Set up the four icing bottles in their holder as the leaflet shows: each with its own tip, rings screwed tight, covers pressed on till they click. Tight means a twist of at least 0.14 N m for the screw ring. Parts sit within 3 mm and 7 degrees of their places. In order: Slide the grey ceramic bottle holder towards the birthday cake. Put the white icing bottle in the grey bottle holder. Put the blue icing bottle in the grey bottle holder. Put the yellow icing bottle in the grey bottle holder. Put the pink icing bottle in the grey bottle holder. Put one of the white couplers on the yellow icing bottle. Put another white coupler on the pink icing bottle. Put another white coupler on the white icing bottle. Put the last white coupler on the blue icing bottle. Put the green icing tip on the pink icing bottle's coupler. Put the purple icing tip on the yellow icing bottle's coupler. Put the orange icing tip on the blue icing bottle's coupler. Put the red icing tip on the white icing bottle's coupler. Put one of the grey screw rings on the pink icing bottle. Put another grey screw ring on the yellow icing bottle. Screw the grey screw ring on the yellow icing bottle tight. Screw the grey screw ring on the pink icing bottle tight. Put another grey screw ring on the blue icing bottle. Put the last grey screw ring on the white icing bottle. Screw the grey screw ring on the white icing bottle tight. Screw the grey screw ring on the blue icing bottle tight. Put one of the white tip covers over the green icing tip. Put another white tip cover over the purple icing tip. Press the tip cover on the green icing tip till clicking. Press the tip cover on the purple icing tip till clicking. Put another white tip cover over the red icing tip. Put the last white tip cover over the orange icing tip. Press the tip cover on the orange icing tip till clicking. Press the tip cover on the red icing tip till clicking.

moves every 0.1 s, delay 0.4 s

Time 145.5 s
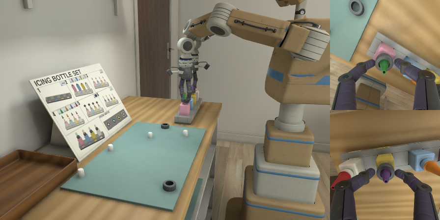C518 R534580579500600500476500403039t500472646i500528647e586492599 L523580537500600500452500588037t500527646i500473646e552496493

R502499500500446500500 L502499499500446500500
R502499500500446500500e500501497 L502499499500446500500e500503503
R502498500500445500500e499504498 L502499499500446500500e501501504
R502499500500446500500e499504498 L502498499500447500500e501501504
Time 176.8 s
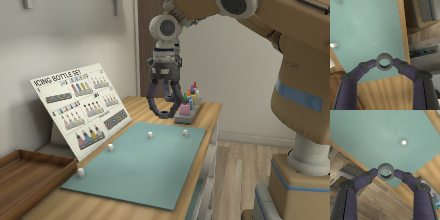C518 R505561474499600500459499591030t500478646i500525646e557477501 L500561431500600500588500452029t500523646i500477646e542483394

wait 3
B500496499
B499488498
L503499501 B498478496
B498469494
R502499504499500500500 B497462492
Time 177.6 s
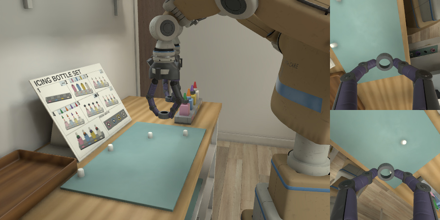C518 R505561474499600500459499591030t500478646i500525646e557477502 L500561431500600500588500452029t500523646i500477646e542483395

B496454491
B496446490
B496441488
B495437487
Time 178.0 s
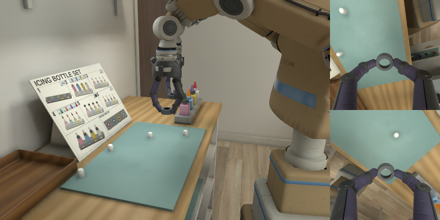C518 R509561492500600500461500592030t500478646i500525646e560477516 L503561449500600500587500450029t500523646i500477646e543483409

B495434487
B495433487
B494432486
B494431486
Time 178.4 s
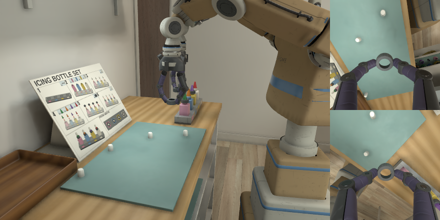C518 R516561522499600500464500593030t500478646i500525646e568477543 L509561479501600500585500447029t500523646i500477646e547483436

B495434487
B495435487
B495439488
B496447490
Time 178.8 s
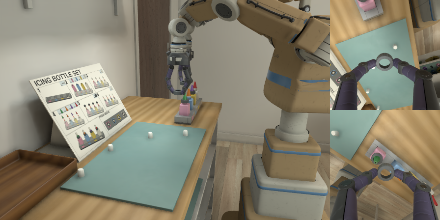C518 R524561551499600500468500595030t500478646i500525646e578477573 L515561509500600500583500444029t500523646i500477646e553482468

B496452491
B497459492
B498466493
B498475495
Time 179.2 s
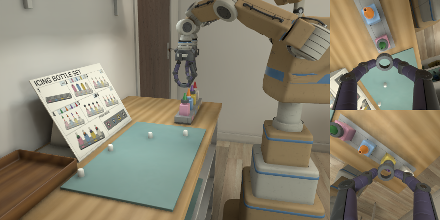C518 R534561581499600499471500596030t500478646i500525646e588477601 L523561539500600500581499441029t500523646i500477646e559483496

B499485497
hold
hold
hold
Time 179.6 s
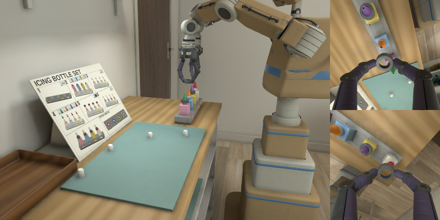C518 R540561599499600499473500596030t500478646i500525646e594477616 L528561556500600500580499439029t500523646i500477646e563483512

hold
hold
R503501501500495500500 L502501500500495500500
R503503501500490500500 L502503501500490500500
